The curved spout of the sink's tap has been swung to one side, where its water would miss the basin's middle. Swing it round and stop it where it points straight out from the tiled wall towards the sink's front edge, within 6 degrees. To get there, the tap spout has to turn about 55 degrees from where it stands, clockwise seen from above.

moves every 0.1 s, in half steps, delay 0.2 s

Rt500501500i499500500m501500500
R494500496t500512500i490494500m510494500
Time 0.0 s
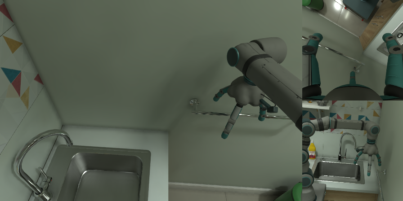C546 R584650373500600500400500507184t500394679i591553679m409553679e593582266

R485498491498502502500
R467496483496506506500t500510499i491495499m509495499
R448496476493510511500t500507499i491495499m509495499
R428494472491512513500t500506500i490494500m510494500
R414494473489514515500t500506500i490494500m510494500
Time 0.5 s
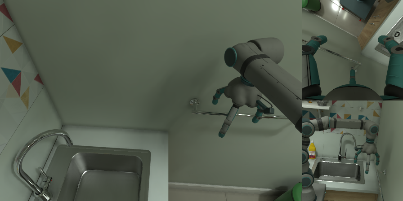C546 R577649369496600497401496511160t500409679i577545679m422545679e593582265

R406492476489516517500t500506500i489494500m511494500
R403492482489516517500t500507500i490494500m510494500
R403494486489514517500t500508500i490494500m510494500
R403494488488514519500t500509500i490494500m510494500
R400492490488516519500t500509500i490494500m510494500
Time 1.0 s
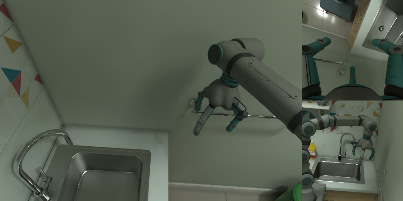C546 R551648363481598489405485526128t500420679i561535679m439535679e591582268

R400494492488516519500t500509500i496498500m504498500
R402494494488514519500t500509500i497498500m503498500
R402494496489516517500t500510500i498499500m502499500
R400494496489516517500t500502500i495497499m505497499
R400494498490516519500t500509499i485491497m515491497
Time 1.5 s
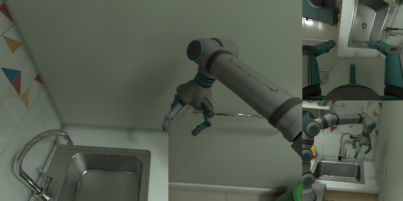C546 R523646360465592482413475542104t500436679i553530679m447530679e587583274

R400496500490516519500t500504500i496498500m504498500
R400496500488516519500t500502500i505503501m495503501
R402498500488516519500
R402496500490516519500
R400496502490516519500
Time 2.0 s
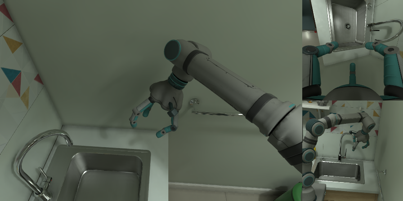C546 R494645360448583480425467558097t500441679i550529679m450529679e581585280

R399498504488516519500
R399498504490516519500
R399500504491516517500
R398500502491514515500
R395502504493512515500
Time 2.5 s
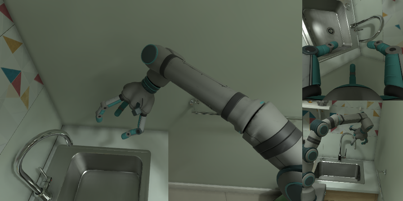C546 R466644360434572480440464571100t500440679i552530679m448530679e573588286

R395502504495512514500
R395504504495510512500
R397506504497506508500
R406510503498504506500
R420510502500504506500
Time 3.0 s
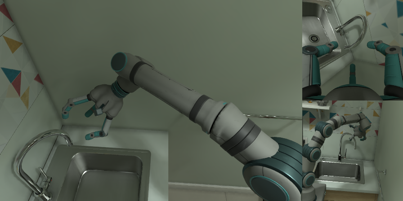C546 R437645360426565482449464578100t500440679i552530679m448530679e559595293

R436514501
R456512500
R474510502
R488504501
hold
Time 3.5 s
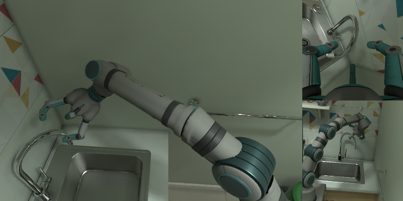C546 R421648360424563483451463579100t500440679i552530679m448530679e550601297

hold
R500500500t500501500i499500500m501500500
R494506500t500512500i490494500m510494500
R488514499
R484522497498502500500t500512500i490494500m510494500
R480524496t500512500i490494500m510494500
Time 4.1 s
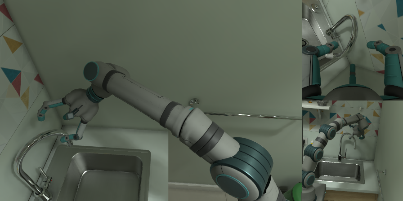C546 R420650360424563483451462579087t500447679i547527679m453527679e548602298

R478522496t500511500i490494500m510494500
R480520496t500512500i490494500m510494500
R486514497t500512500i489494500m511494500
R490508497t500512500i489494500m511494500
Rt500502499i497498499m503498499
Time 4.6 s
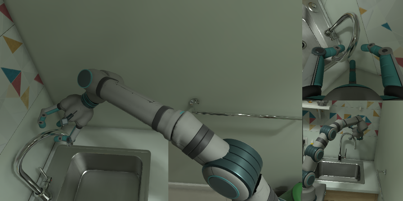C546 R414656359424563483452463580051t500466679i532518679m469518679e545605298

Rt500507496i490494494m510494494
R506500496500504498500t500514492i482490489m518490489
R513500491498508496500t500520490i477487485m523487485
R521496484496512496500i483488489m517489489
R528496476494516494500t500521490i490488493m511488493
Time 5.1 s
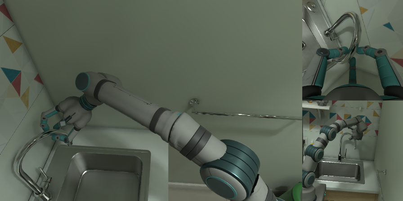C546 R414657358424564485453464581022t500475677i515511673m485511673e546604297

R535496469491522491500t500521489i494488495m506488495
R537496461489524491500t500522489i495488496m505488495
R534498455489524491500i496488495m504487494
R532498452487524491500t500521489i497488496m503488496
R528498450487524491500t500520489i500489497m501489497
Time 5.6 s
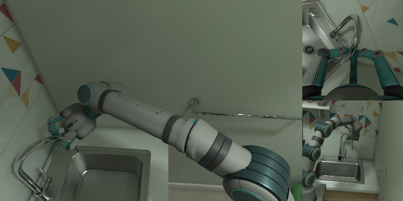C546 R422657350426567494467473591015t500474678i509509671m490509671e556594286

R524500450487524491500i501490499m499490499
R520500447485524493500t500520489i503491500m498491500
R518500445482522495500i505492501m497492500
R514498447484520497500i506492501m496492500
R510498453486518497500t500520489i507492501m494493501
